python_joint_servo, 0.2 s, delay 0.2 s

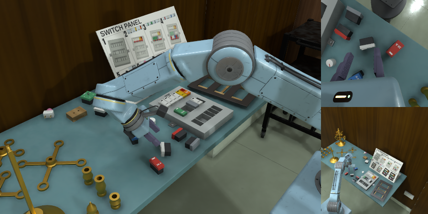R joints -34 57 -4 66 -43 115 -50, 528 267 887, -43 -43 -79, -71 71 0, 53. Torso joints 484. Camera 52 750 1475, 57 -60 -57, -73 -69 0
arm.servo_j([-0.599, 0.994, -0.066, 1.159, -0.753, 2.000, -0.877])
arm.gripper.move(0.053)
torso.move(0.484)

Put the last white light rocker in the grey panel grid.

arm.servo_j([-0.610, 1.057, -0.084, 1.076, -0.840, 2.155, -0.975])
